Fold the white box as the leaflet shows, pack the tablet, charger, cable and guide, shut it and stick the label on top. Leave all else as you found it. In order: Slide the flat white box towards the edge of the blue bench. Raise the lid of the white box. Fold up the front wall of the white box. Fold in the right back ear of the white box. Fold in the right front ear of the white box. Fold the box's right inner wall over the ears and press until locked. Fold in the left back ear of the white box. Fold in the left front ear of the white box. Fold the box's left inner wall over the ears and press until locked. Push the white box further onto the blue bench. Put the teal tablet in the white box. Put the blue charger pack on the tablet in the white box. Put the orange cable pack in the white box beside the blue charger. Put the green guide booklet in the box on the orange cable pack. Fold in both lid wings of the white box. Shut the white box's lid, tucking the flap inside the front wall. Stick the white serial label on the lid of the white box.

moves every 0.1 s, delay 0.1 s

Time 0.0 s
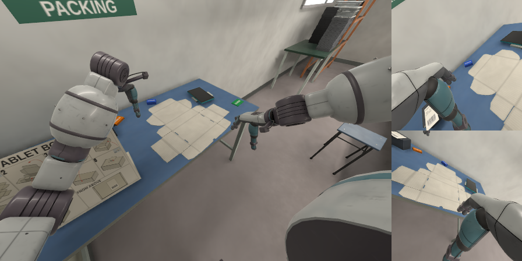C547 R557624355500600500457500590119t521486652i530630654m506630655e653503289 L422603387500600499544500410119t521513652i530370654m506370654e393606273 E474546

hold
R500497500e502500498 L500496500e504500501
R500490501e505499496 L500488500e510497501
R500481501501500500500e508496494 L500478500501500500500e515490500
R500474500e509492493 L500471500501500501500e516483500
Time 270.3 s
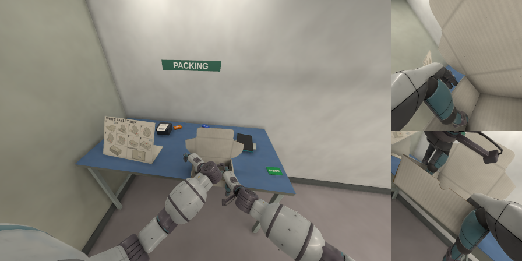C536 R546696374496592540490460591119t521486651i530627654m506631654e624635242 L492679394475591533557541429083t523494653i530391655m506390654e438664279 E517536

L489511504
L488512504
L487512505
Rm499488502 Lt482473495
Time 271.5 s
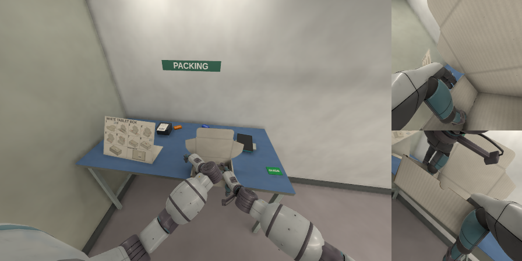C536 R546696375496592540490460591119t521486651i530627654m506631654e624635242 L492680394477592532557540428078t521489653i530391655m506390654e439664279 E517536

L499505503t482481497
Rm499487502 L505501502t484483497e497499504
L507499501t486486497
L507497501t490490498
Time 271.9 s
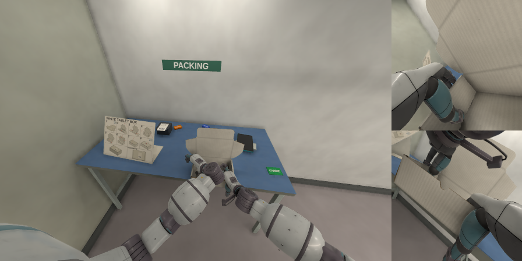C536 R546696374496592540490460591119t521486651i529626654m505630654e624635241 L495680393475591533556541429073t515484653i530391655m506390654e441664279 E517536

L505497501t492493498
Rm500488502 Lt495497499
Ri501487503 Lt498501499
Lt501504500
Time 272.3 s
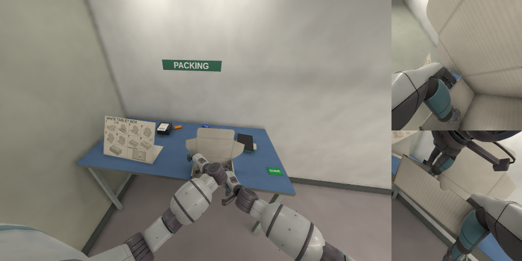C536 R546696374496592540490460591119t521486651i529626654m505630654e624635242 L498678393473590534555543429068t507479652i530391655m506390654e443664280 E517536

Lt503506500
Lt505508501
Lt512510501
Lt511508501
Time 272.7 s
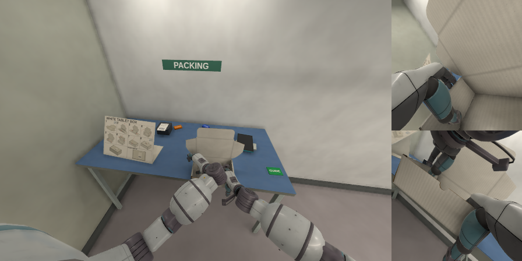C536 R546696374496592540490460591119t521486651i530626655m506630654e625635242 L498678393473590535554544428074t510485652i530391655m506390654e442664280 E517536

Rm500489503
hold
hold
Rm500489502
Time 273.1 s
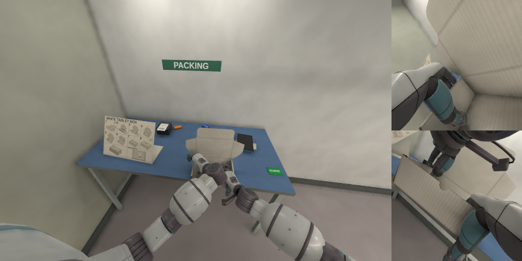C536 R546696374496592540490460591119t521486651i530626655m506630655e625635242 L498678393473590535554544428082t521493653i529391655m506390654e442664280 E517536

hold
hold
hold
hold
hold
hold
Rm499490501
hold
Ri499487503
hold
hold
Ri500486503
hold
hold
hold
hold
Rm500490502
hold
hold
hold
hold
hold
hold
Rm500490502
hold
hold
hold
Ri500486503
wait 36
Rm501490503
hold
hold
Ri500486503m500490502
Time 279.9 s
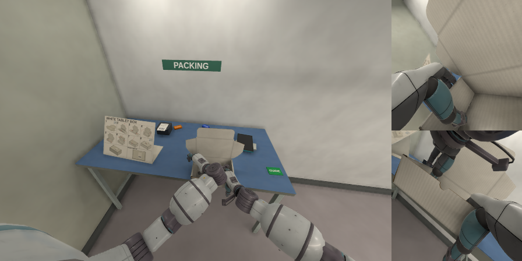C536 R546696374496592540490460591119t521486651i530626655m506630655e625635241 L498679393473590535554544428082t521493653i530390655m506390654e442664280 E517536

hold
hold
hold
Rm500490501
hold
hold
hold
Rm499490502
Ri499486503
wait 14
Ri500486503m500490501
hold
hold
hold
hold
hold
Rm501491502
hold
hold
Ri500486503
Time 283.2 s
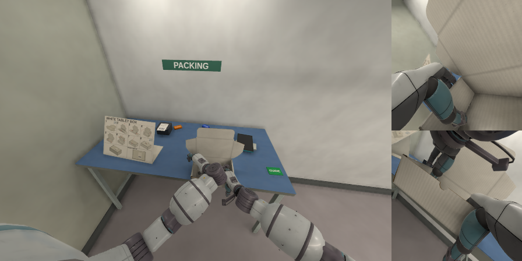C536 R546696374496592540490460591119t521486651i530626655m506631654e625635242 L498679393473590535554544428082t521493653i529390655m506390654e442664280 E517536

Rm500490502
hold
hold
hold
hold
hold
hold
hold
hold
hold
hold
Ri499486503
Rm499490502
hold
hold
hold
Rm500490502
hold
Ri500486503
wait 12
Rm501490502
Ri501486503
hold
Ri500486503
hold
hold
hold
Rm499490503
hold
Ri499486503
Rm500489502
hold
hold
hold
Rm500490501
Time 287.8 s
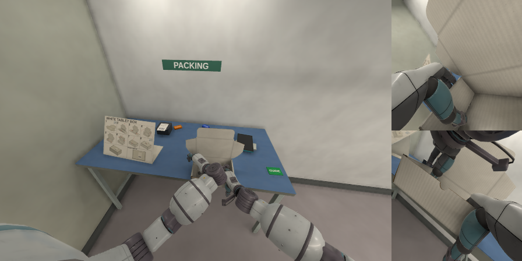C536 R546696374496592540490460591119t521486651i530626655m506630654e625635241 L498679393473590535554544428082t521493653i529390655m506390654e442664280 E517536

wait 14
Rm499490502
hold
hold
hold
hold
hold
Rm500490502
hold
hold
hold
hold
hold
Ri500486503
hold
hold
hold
hold
hold
hold
Ri501486503
Rm501490501
hold
hold
Ri500486503
Rm500490502
Ri499486503
Rm499490502
hold
hold
hold
hold
hold
hold
Rm500490502
hold
hold
hold
hold
hold
L500499500501502500500
L499496499502505500500
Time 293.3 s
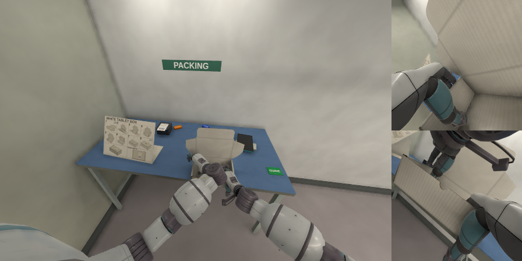C536 R546696374496592540490460591119t521486651i530626655m506630654e625635241 L498679393473590535554544428082t521493653i529390655m506390654e442664280 E517536

R502516498 L498492499504509500500
L497488499505512500500
L498491500506515501500
Ri500486503 L500496501507516502500e460495497
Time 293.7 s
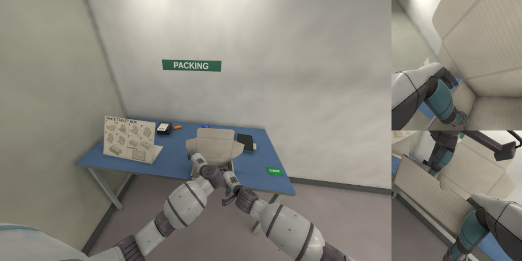C536 R546696374496592540490460591119t521486651i530626654m506631654e625635241 L497674393478588542545548424082t521493653i529390655m506390654e434664278 E517536

L501502502507515502500
L502505504506513502500
L502509503504510502500
L501510503502506501500
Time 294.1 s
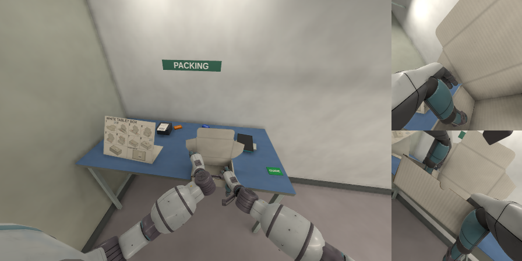C536 R546696374496592540490460591119t521486651i530626654m506631654e625635241 L498674394486582555526556422082t521493653i529390655m506390654e419662277 E517536

L500511502500503500500
L500510502499502500500
L499508502500503501500
Rm500489502 L498508502500505502500
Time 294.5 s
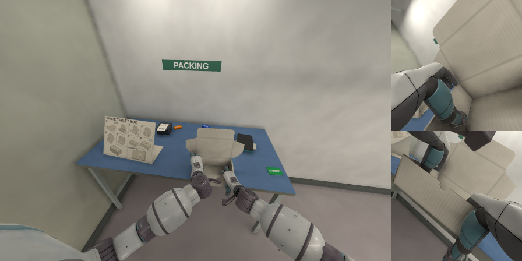C536 R546696374496591540490460591119t521486651i530626654m506631654e624635241 L498677394488581557521558421082t521493653i529389655m506390654e415661276 E517536

L496508503501506502500i501503500
L495507503501506502500
L495507503500506502500t495500500i501504500
L496506504500504502500t493500500i501505501
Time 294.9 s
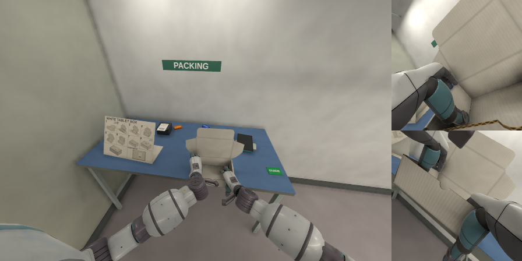C536 R546696375496592540490460591119t521486651i530626654m506631654e624635242 L497677394491580560514560421084t527493653i529388654m506390654e410660276 E517536

L496506504t490500500
Lt488499500i501505501
Lt487499499i501506500
Lt489499499i500503500
Lt492495500i500503500m500502500
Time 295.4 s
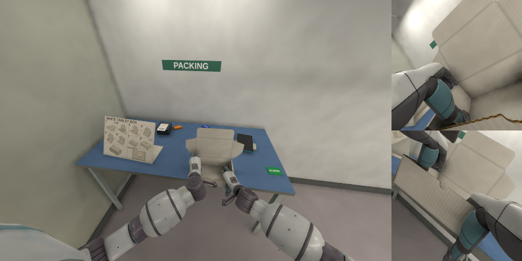C536 R546696375496591540490460591119t521486651i530627654m506631654e624635242 L497677394493579560511561421083t528494653i531390655m506390654e408659276 E517536

L496506504500501502500t494491500i499506500m500503500
Rm499488502 Lt494493500i499505500
Lt493495500i499504500m500501500
Ri499486503 L496505504t493497500m500499500
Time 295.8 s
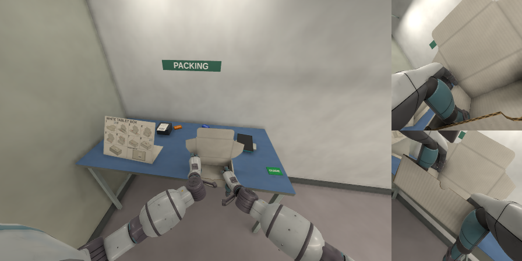C536 R546696374496591540490460591119t521486651i530626654m506631654e624635242 L497678394493579560511561421081t529492653i530389654m506393654e407659276 E517536

Lt493498500i500503500
hold
Lt493499500
R502516499m500487502
hold
Li499502501m500499500
Ri500486503
hold
hold
hold
Li500503500
Lt492498500
hold
hold
hold
Lt492499500
hold
Li500502500
hold
Lt492498500i500503500
hold
hold
Li499502500
Lt492499500
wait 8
Ri499486503
hold
hold
hold
hold
hold
hold
Rm499487503
hold
hold
Rm500487502
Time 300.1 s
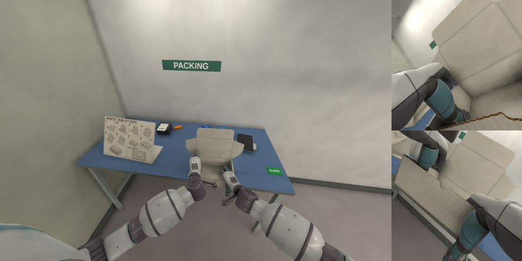C536 R546696375496591540490459591119t521486651i530626655m506630654e624635242 L497677394493579560510561421082t529493654i530390654m506391654e407659276 E517536

Ri500486503
hold
Lt493498500
hold
hold
hold
hold
hold
hold
Rm500487501
hold
hold
hold
hold
hold
hold
hold
hold
hold
hold
hold
Rm499488502
hold
hold
hold
hold
hold
hold
hold
hold
hold
Rm500488502
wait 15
Rm500488503
hold
hold
hold
hold
Rm499488502
hold
hold
hold
hold
L496506504500501502500
R502517498m499488502 L495506504
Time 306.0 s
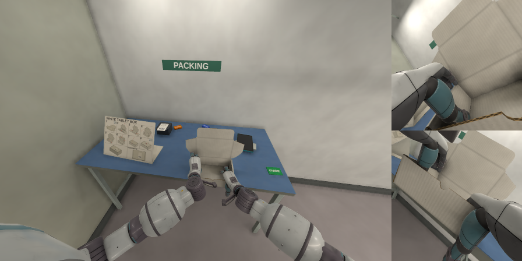C536 R546696375496591540490459591119t521486651i530626655m506630655e624635242 L497677394493579560510561421082t529493654i530389654m506391654e407659276 E517536

Rm499488501 L494506504501502503500e491496503
L493507504501502504500e489495504
R502517499 L492507504501502505500
L491507504501502505500
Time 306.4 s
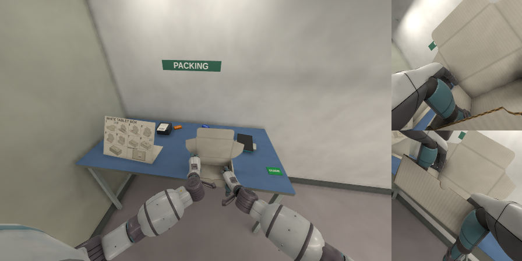C536 R546696374496591540490459591119t521486651i530626654m506631654e624635242 L496677394493579561507562422082t532493654i530390654m506391654e405658277 E517536

hold
L492507505501501504500t487499500
Rm500487502
hold
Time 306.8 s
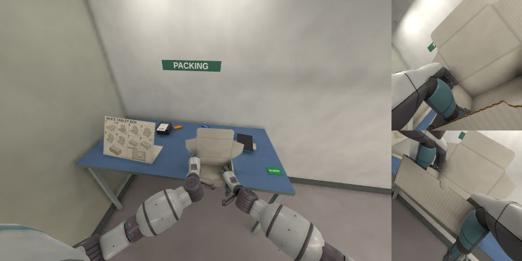C536 R546696375496591540490459591119t521486651i530626654m506631654e624635242 L496677394492578562504562422082t535492654i530389654m506391654e403657278 E517536

Lt486500500
hold
hold
hold
hold
Rm499487502
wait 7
Rm500486502
hold
hold
hold
hold
hold
Rm499486503
Ri499486503
hold
hold
hold
hold
hold
Rm499486502
hold
hold
Rm500486502
Ri500486503
hold
hold
hold
hold
hold
Rm499486501
L493507505501500503500
L494507505500498502500
L497507504499496500500
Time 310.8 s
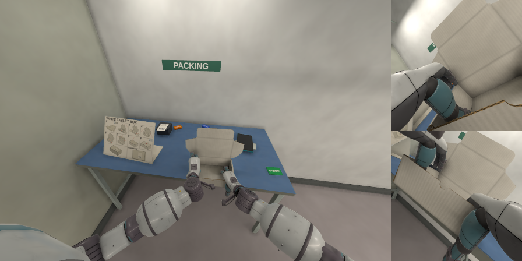C536 R546696375496591541490459591119t521486651i530626654m506630654e624636242 L496677394492578562504562422082t535493653i530390654m506391654e403657278 E517536

L501507503498492499500
L504506503497490498500
Rm500486502 L504506502496490498500
L503507502495492498500
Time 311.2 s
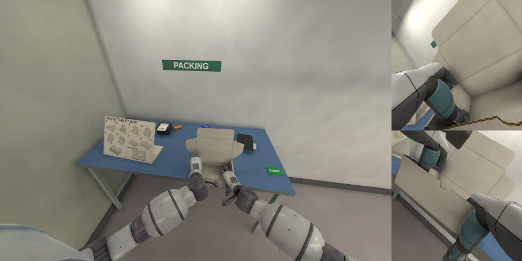C536 R546696375496591540490459591119t521486651i529626654m505630654e624635242 L497678394490580559515560421082t526492654i531389654m506391654e411660277 E517536

L501508502495496498500
L499509503495499499500t499501500i499504501
L497510503495501501500i499505501
L495510503496503501500i499507501
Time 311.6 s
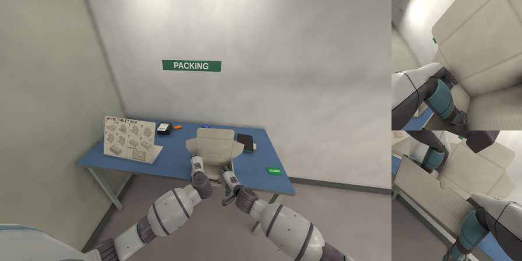C536 R546696375496591540490459591119t521486651i530626654m506630654e624635242 L499678394489582556521557420083t522492654i530386654m506391654e416662276 E517536

L494510504497505501500i499508501
L493510504498506502500i499510501
L492510504498506502500i499511501e481492504
L493510504497505501500i499511501
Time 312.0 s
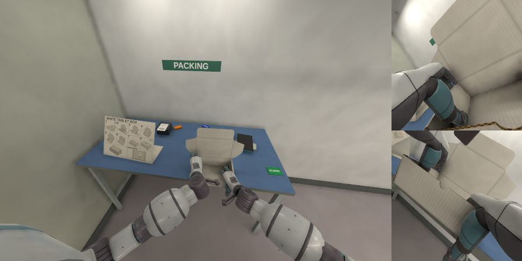C536 R546696375496591540490459591119t521486651i530626654m506630654e624635242 L497678394491582557514557419085t524494654i530386654m506391654e411660277 E517536

L494510504497503501500t494499499i500512501
Lt492499499i500512501
L495510504t490498499i500513501
Lt488498499i500514501
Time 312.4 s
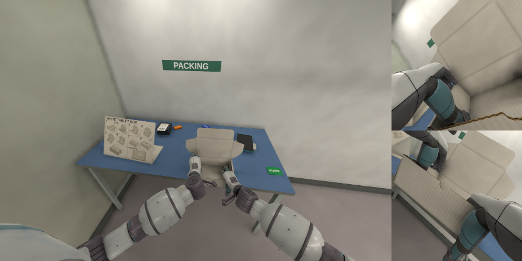C536 R546696375496591540490459591119t521486651i530626654m506630654e624635242 L497678394494582557510558419085t528495653i530387654m506391654e407659277 E517536

Rm500486503 Lt487497499i500515500
Lt486497499
Lt485496499i499516500
Lt484495500i499516501
Lt483495499
Rm499486502 Lt483494499i500517501
Lt482494498i500518500
Lt481494498
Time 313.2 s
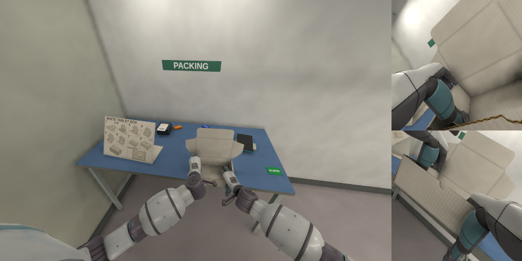C536 R546696375496591541490459591119t521486651i530626654m506631655e624636242 L497678394494581558511558419085t526495653i530388655m506391654e407659277 E517536

Li500519500
Lt480493498
Lt480492498i500519500
Lt479492498i500520500
Lt478491498
Li500521500
Lt478490498
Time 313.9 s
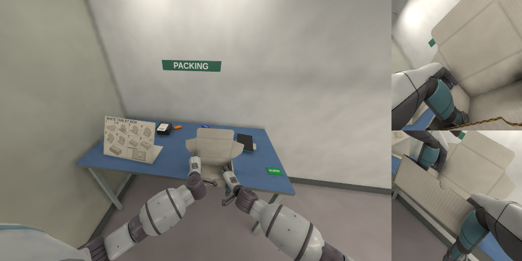C536 R546696375496591541490459591119t521486651i530626655m506630655e624636242 L497678394494581558512558420085t524495653i529388655m506391654e408659277 E517536

Lt478490497i500521499
Ri499486503m499486501 Lt477490497i500521499
hold
Li500521499
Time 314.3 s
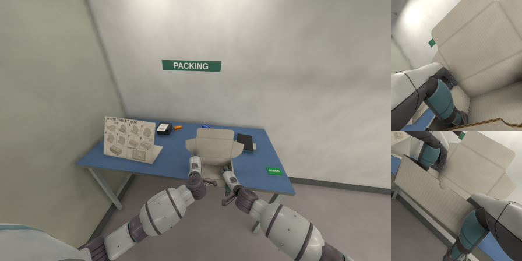C536 R546696375496591541490459591119t521486651i530626654m506630654e624636242 L497677394494581558512558420083t523494653i530390655m506391654e408659277 E517536

hold
Lt478491497
hold
hold
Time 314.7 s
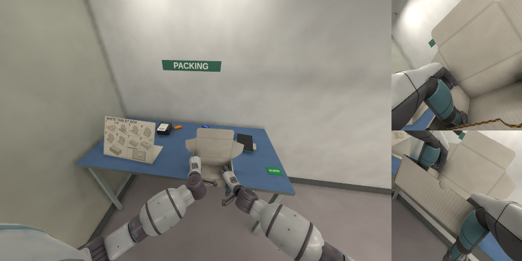C536 R546696375495591540489459591119t521486651i530626654m506630654e624635242 L497677394494581558512558420081t522493653i530391654m506391654e408659277 E517536

Lt478491496
Rm499486502
Lt478492496
hold
Lt479493497
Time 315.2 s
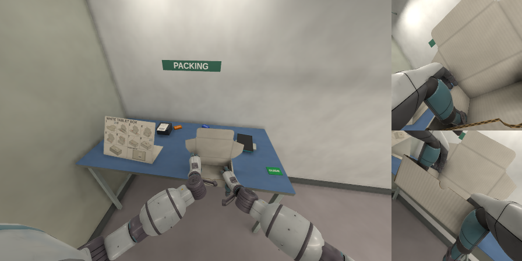C536 R546696375495591540489459591119t521486651i530626654m506630654e624635242 L497677394494581558512558420080t521492653i530391654m506391654e408659277 E517536

hold
hold
Lt481494497
Lt481494498i501520500
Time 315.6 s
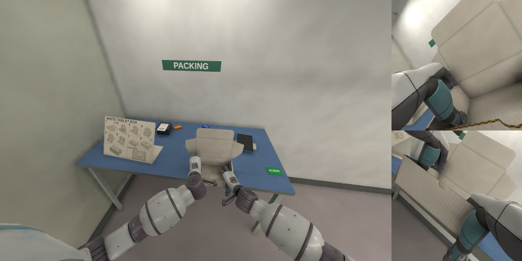C536 R546696375495591540489459591119t521486651i530626654m506630654e624635242 L497677394494581558512558420080t520492653i530391654m506391654e408659277 E517536

Lt481495498
Lt482495498
hold
Lt482496497
Rm499487503 Lt483496497
L493512503497503504500t483497498i500519499
L492511503498503504500t484497498
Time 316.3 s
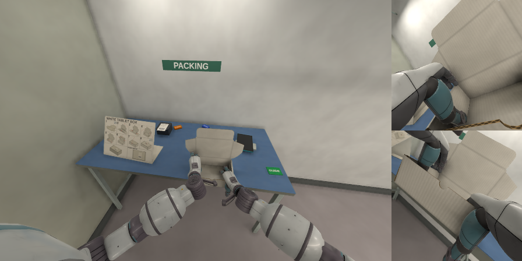C536 R546696375495591540489459591119t521486651i530626654m506630654e624635242 L497677394494581558512559420080t521492653i530392655m506391654e408659277 E517536

L491509504499503505500
L489507504501504506500i499515499
R503518499 L489506504501504505500t483497498i499513499
Rm499487502 L488502506502502504500i499491500
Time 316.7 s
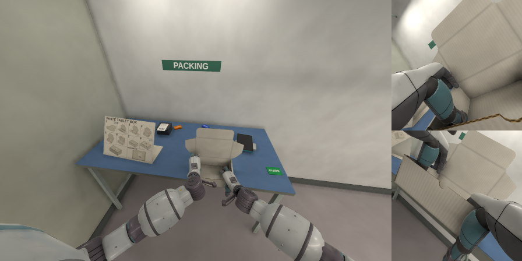C536 R545696374495591541489459591119t521486651i530626655m506630655e624635242 L496677394494580560509560421072t523492653i530406654m506391654e405658276 E517536

L489501506501501504500t481498498i499486501
L489500506t481498498i499483501
Rm498487502 L489499506i498483500
L489499505i498485499
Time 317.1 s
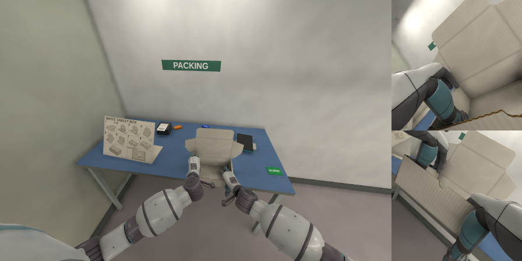C536 R545696374495591541489459591119t521486651i530626655m506630655e624636241 L496676394494579561507561421077t524494653i531400655m506391654e404658276 E517536

Ri498487503 L491500503499500504500i500496499
Lt480494498i501502500
L493500503t480493498
Rm499488502 Lt480492498
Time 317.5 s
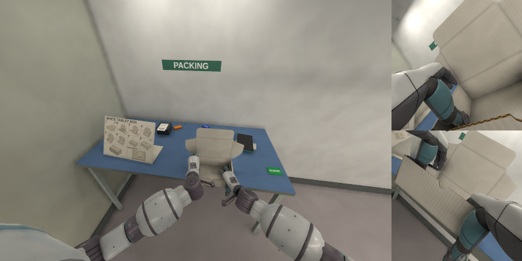C536 R545696374495591541489459591119t521486651i530625655m506629655e624635241 L495676394493579561508561421086t525497653i530388654m506391654e404658276 E517536

Rm499489502 Li500501500
Lt480491498
Lt479490498
hold
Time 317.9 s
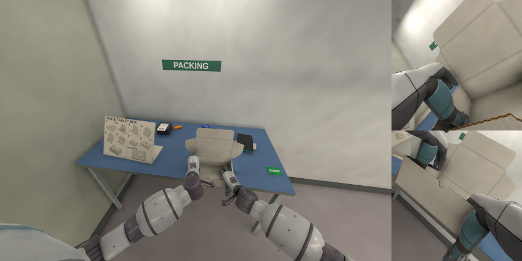C536 R545696374495591541489459591119t521486651i530626655m506630655e624635241 L495676394493579561508561421084t524496653i530390654m506391654e404658276 E517536

Lt481490497
L494500502t481490497
Ri499488502 Lt481490497
Lt481490498
Rm499490501 Lt481490498
Ri499487503m499490502
Ri499486503 Lt481490498
Lt481490498
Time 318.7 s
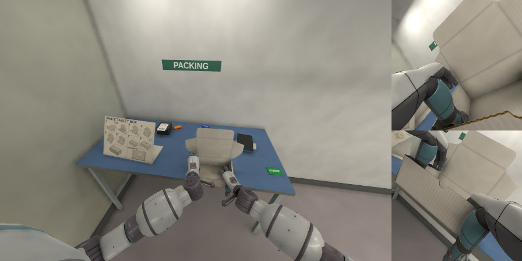C536 R545696374496591541489459591119t521486651i530626654m506630654e624636241 L495676394493579561507561421083t523494653i530390654m506391654e404658276 E517536

hold
Lt481490498
hold
hold
hold
Lt482490497
hold
hold
hold
Lt482491498
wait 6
Lt483492497
hold
Lt483492498
hold
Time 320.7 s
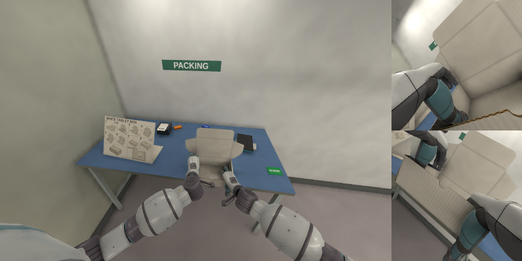C536 R545696374496591541489459591119t521486651i529626654m506630654e624636241 L495676394493579561507561421082t523493653i530390654m506391654e404658276 E517536

hold
Ri498486503
hold
Rm498489503
hold
Ri499486503
hold
hold
Rm499489502
hold
Lt483493498
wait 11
Lt484493498
hold
hold
hold
L494498503499501502500
Ri500486503
hold
L495499503
